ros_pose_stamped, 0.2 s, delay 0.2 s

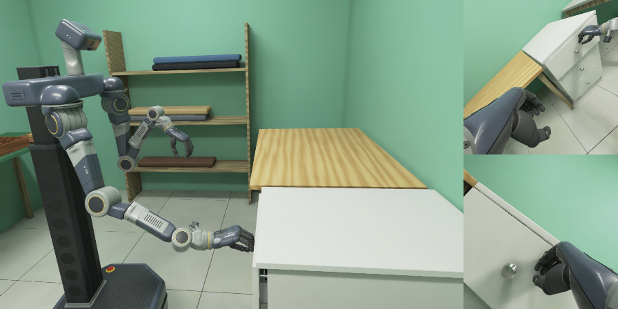R 689 -295 110, 70 12 -70, 69 12 71, 6, tips 15 36 124, 21 58 126, 4 57 125, -12 58 122, -28 60 109. L 382 174 303, 5 -1 -100, -97 25 -5, 31, tips 15 -24 124, 21 -70 125, 4 -70 125, -13 -71 122, -28 -73 109. Base. Camera 687 -1230 747, -5 95 -30, 100 4 -4
right_pose: {position: {x: 0.6888, y: -0.2947, z: 0.1105}, orientation: {x: 0.594, y: 0.707, z: 0.295, w: 0.246}}
right_gripper: {position: 0.0059}
right_thumb: {thumb_x: 0.0153, thumb_y: 0.0364, thumb_z: 0.1243}
right_index: {index_x: 0.0212, index_y: 0.0578, index_z: 0.1259}
right_middle: {middle_x: 0.0039, middle_y: 0.0569, middle_z: 0.1250}
right_ring: {ring_x: -0.0123, ring_y: 0.0577, ring_z: 0.1217}
right_little: {little_x: -0.0280, little_y: 0.0602, little_z: 0.1090}
left_pose: {position: {x: 0.3816, y: 0.1745, z: 0.3026}, orientation: {x: -0.611, y: 0.791, z: -0.021, w: 0.017}}
left_gripper: {position: 0.0311}
left_thumb: {thumb_x: 0.0151, thumb_y: -0.0237, thumb_z: 0.1243}
left_index: {index_x: 0.0209, index_y: -0.0698, index_z: 0.1254}
left_middle: {middle_x: 0.0036, middle_y: -0.0699, middle_z: 0.1251}
left_ring: {ring_x: -0.0126, ring_y: -0.0707, ring_z: 0.1216}
left_little: {little_x: -0.0277, little_y: -0.0726, little_z: 0.1091}
base: {forward: 0.0000, left: 0.0000, turn_left: 0.000}

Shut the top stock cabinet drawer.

right_pose: {position: {x: 0.6996, y: -0.2951, z: 0.1103}, orientation: {x: 0.593, y: 0.708, z: 0.295, w: 0.244}}
right_gripper: {position: 0.0071}
right_thumb: {thumb_x: 0.0155, thumb_y: 0.0361, thumb_z: 0.1248}
right_index: {index_x: 0.0212, index_y: 0.0577, index_z: 0.1259}
right_middle: {middle_x: 0.0034, middle_y: 0.0590, middle_z: 0.1261}
right_ring: {ring_x: -0.0126, ring_y: 0.0600, ring_z: 0.1225}
right_little: {little_x: -0.0280, little_y: 0.0602, little_z: 0.1091}
left_pose: {position: {x: 0.3822, y: 0.1745, z: 0.3023}, orientation: {x: -0.611, y: 0.791, z: -0.021, w: 0.017}}
left_thumb: {thumb_x: 0.0150, thumb_y: -0.0236, thumb_z: 0.1243}
left_middle: {middle_x: 0.0044, middle_y: -0.0706, middle_z: 0.1254}
left_ring: {ring_x: -0.0126, ring_y: -0.0711, ring_z: 0.1216}
left_little: {little_x: -0.0274, little_y: -0.0729, little_z: 0.1091}
base: {forward: 0.0001, left: -0.0002, turn_left: 0.000}
